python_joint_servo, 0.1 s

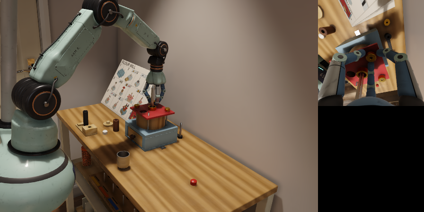R joints -12 30 87 -2 56 65, 529 116 170, 0 0 -100, 62 -78 0, 33, tips 0 -24 146, 21 12 146, -21 12 147. Torso joints 283. Base. Camera -203 -941 641, 54 76 -36, 82 -57 5
arm.servo_j([-0.214, 0.525, 1.515, -0.032, 0.974, 1.129])
arm.gripper.move(0.033)
arm.move_thumb(0.000, -0.024, 0.146)
arm.move_index(0.021, 0.012, 0.146)
arm.move_middle(-0.021, 0.012, 0.147)
torso.move(0.283)
base.move(0.000, 0.000, 0.000)

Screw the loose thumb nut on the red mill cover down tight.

arm.servo_j([-0.214, 0.525, 1.514, -0.031, 0.975, 0.614])
arm.move_index(0.021, 0.012, 0.147)
